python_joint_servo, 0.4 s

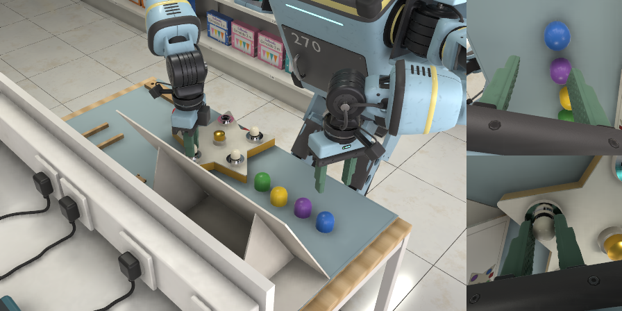R joints 137 13 -125 90 -67 61 124, 517 -57 69, 1 1 -100, -85 -52 -1, 22. L joints 126 61 -99 120 94 -87 -54, 432 283 118, 0 0 -100, 92 -39 0, 51. Torso joints 416. Base. Camera 1117 694 809, -55 -56 -62, -71 71 -1
right.servo_j([2.383, 0.218, -2.175, 1.572, -1.166, 1.070, 2.165])
right.gripper.move(0.022)
left.servo_j([2.205, 1.067, -1.736, 2.096, 1.644, -1.520, -0.949])
left.gripper.move(0.051)
torso.move(0.416)
base.move(0.000, 0.000, 0.000)

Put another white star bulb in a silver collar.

right.servo_j([2.424, 0.186, -2.242, 1.570, -1.097, 1.022, 2.747])
right.gripper.move(0.018)
left.servo_j([2.206, 1.066, -1.735, 2.096, 1.645, -1.522, -0.949])
